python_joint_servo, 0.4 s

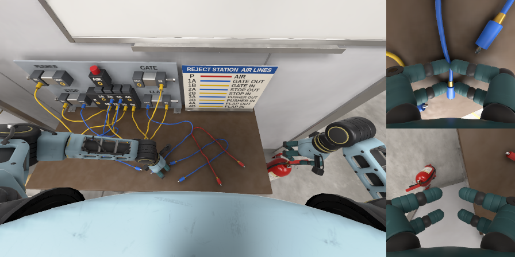R joints -38 51 25 131 55 -96 -55, 288 -387 131, 0 0 -100, 29 96 0, 20, tips 19 -18 109, 19 18 109, -19 18 109, -19 -18 109. L joints 55 49 -110 118 43 -65 132, 273 162 -10, 1 0 -100, -68 -74 0, 0, tips 19 7 107, 19 -9 107, -19 -11 107, -19 12 107. Torso joints 834. Base. Head 1 62. Camera 115 0 675, 47 1 -88, 2 -100 0
right.servo_j([-0.663, 0.891, 0.440, 2.281, 0.964, -1.668, -0.965])
right.gripper.move(0.020)
right.move_thumb(0.019, -0.018, 0.109)
right.move_index(0.019, 0.018, 0.109)
right.move_middle(-0.019, 0.018, 0.109)
right.move_ring(-0.019, -0.018, 0.109)
left.servo_j([0.956, 0.859, -1.920, 2.066, 0.747, -1.128, 2.307])
left.gripper.move(0.000)
left.move_thumb(0.019, 0.007, 0.107)
left.move_index(0.019, -0.009, 0.107)
left.move_middle(-0.019, -0.011, 0.107)
left.move_ring(-0.019, 0.012, 0.107)
torso.move(0.834)
base.move(0.000, 0.000, 0.000)
head.move(0.022, 1.079)

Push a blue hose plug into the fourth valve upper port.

right.servo_j([-0.665, 0.890, 0.442, 2.282, 0.964, -1.668, -0.966])
left.servo_j([0.983, 0.892, -1.900, 2.140, 0.772, -1.180, 2.310])
left.move_thumb(0.019, -0.003, 0.099)
left.move_index(0.019, 0.008, 0.093)
left.move_middle(-0.019, 0.004, 0.094)
left.move_ring(-0.019, -0.004, 0.094)
